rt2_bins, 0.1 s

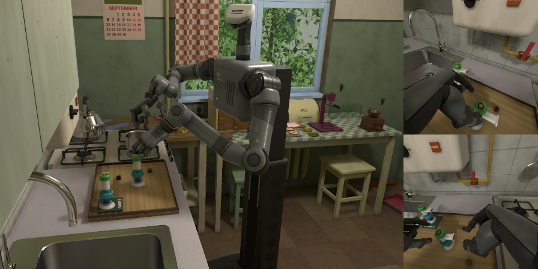R 482 -112 231, 6 62 -78, 91 -35 -21, 7, tips 17 30 123, 25 62 125, 6 44 74, -13 40 67. L 527 41 184, 25 -56 -79, -83 -54 12, 31, tips 17 -13 124, 26 -79 125, 6 -44 74, -13 -41 65. Camera 864 1374 726, -39 -86 -33, -91 41 2

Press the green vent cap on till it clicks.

0 128 128 128 128 128 128 236 128 128 128 128 128 128 128 128 128 128 128 128 125 135 134 127 127 128 171 128 128 128 128 128 128 128 128 128 128 128 128
